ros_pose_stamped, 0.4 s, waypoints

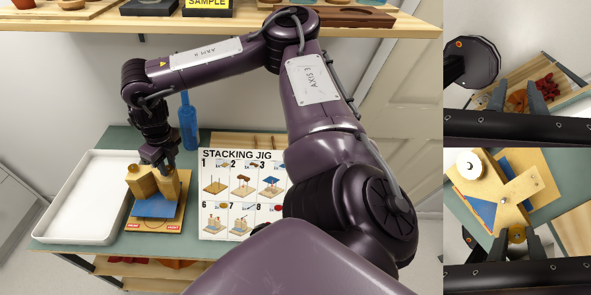R 475 -239 1035, 0 0 -100, 21 -98 0, 27. L 409 250 1032, 0 -1 -100, 100 0 0, 30. Base. Head -49 46. Camera 108 -60 1513, 45 -52 -72, -75 -66 0
right_pose: {position: {x: 0.4747, y: -0.2395, z: 1.0346}, orientation: {x: -0.994, y: -0.108, z: 0.000, w: 0.000}}
right_gripper: {position: 0.0269}
left_pose: {position: {x: 0.4094, y: 0.2499, z: 1.0319}, orientation: {x: 0.707, y: 0.707, z: -0.001, w: 0.003}}
left_gripper: {position: 0.0302}
base: {forward: 0.0000, left: 0.0000, turn_left: 0.000}
head: {pan: -0.855, tilt: 0.802}

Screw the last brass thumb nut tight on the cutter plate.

right_pose: {position: {x: 0.4751, y: -0.2398, z: 1.0341}, orientation: {x: -0.975, y: 0.224, z: 0.000, w: 0.000}}
right_gripper: {position: 0.0178}
left_pose: {position: {x: 0.4095, y: 0.2499, z: 1.0315}, orientation: {x: 0.707, y: 0.707, z: -0.001, w: 0.003}}
